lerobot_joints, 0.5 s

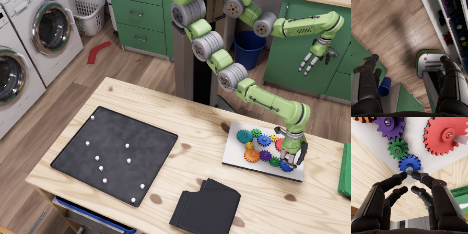R joints -6 51 4 51 144 111 53, 736 -125 79, 25 3 -97, -11 99 0, 8, tips 18 -12 147, 18 12 147, -18 11 147, -18 -12 147. L joints 26 -35 91 61 71 -160 135, 397 350 97, 0 0 -100, 0 -100 0, 126, tips 18 74 147, 18 -74 147, -18 -74 147, -18 74 147. Torso joints 637. Base. Camera 1037 -808 1148, -55 30 -78, 52 85 -4
{"right_j1.pos": -6.3, "right_j2.pos": 51.3, "right_j3.pos": 4.3, "right_j4.pos": 50.8, "right_j5.pos": 143.8, "right_j6.pos": 111.5, "right_j7.pos": 53.5, "right_grip.pos": 6, "right_thumb_x.pos": 18.5, "right_thumb_y.pos": -11.8, "right_thumb_z.pos": 146.9, "right_index_x.pos": 18.4, "right_index_y.pos": 11.8, "right_index_z.pos": 146.7, "right_middle_x.pos": -18.4, "right_middle_y.pos": 10.5, "right_middle_z.pos": 146.9, "right_ring_x.pos": -18.4, "right_ring_y.pos": -11.8, "right_ring_z.pos": 146.6, "left_j1.pos": 25.8, "left_j2.pos": -35.5, "left_j3.pos": 91.5, "left_j4.pos": 61.2, "left_j5.pos": 71.0, "left_j6.pos": -160.4, "left_j7.pos": 135.2, "left_grip.pos": 100, "left_thumb_x.pos": 18.4, "left_thumb_y.pos": 74.0, "left_thumb_z.pos": 146.6, "left_index_x.pos": 18.4, "left_index_y.pos": -74.1, "left_index_z.pos": 146.5, "left_middle_x.pos": -18.4, "left_middle_y.pos": -74.1, "left_middle_z.pos": 146.5, "left_ring_x.pos": -18.4, "left_ring_y.pos": 74.1, "left_ring_z.pos": 146.5, "t1.pos": 636.7, "forward.pos": 0.0, "left.pos": 0.0, "turn_left.pos": 0.0}

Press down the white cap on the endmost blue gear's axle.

{"right_j1.pos": -6.3, "right_j2.pos": 52.1, "right_j3.pos": 1.9, "right_j4.pos": 48.5, "right_j5.pos": 146.4, "right_j6.pos": 106.3, "right_j7.pos": 56.0, "right_grip.pos": 0, "right_thumb_x.pos": 18.4, "right_thumb_y.pos": -3.5, "right_thumb_z.pos": 144.5, "right_index_x.pos": 18.4, "right_index_y.pos": 2.3, "right_index_z.pos": 144.0, "right_middle_x.pos": -18.4, "right_middle_y.pos": -0.1, "right_middle_z.pos": 143.8, "right_ring_x.pos": -18.4, "right_ring_y.pos": -2.3, "right_ring_z.pos": 143.9, "left_j1.pos": 25.5, "left_j2.pos": -34.7, "left_j3.pos": 91.2, "left_j4.pos": 60.6, "left_j5.pos": 70.8, "left_j6.pos": -160.4, "left_j7.pos": 135.3, "left_grip.pos": 100, "left_thumb_x.pos": 18.4, "left_thumb_y.pos": 74.0, "left_thumb_z.pos": 146.6, "left_index_x.pos": 18.4, "left_index_y.pos": -74.1, "left_index_z.pos": 146.5, "left_middle_x.pos": -18.4, "left_middle_y.pos": -74.1, "left_middle_z.pos": 146.5, "left_ring_x.pos": -18.4, "left_ring_y.pos": 74.1, "left_ring_z.pos": 146.5, "t1.pos": 636.5, "forward.pos": 0.1, "left.pos": 0.1, "turn_left.pos": 0.0}
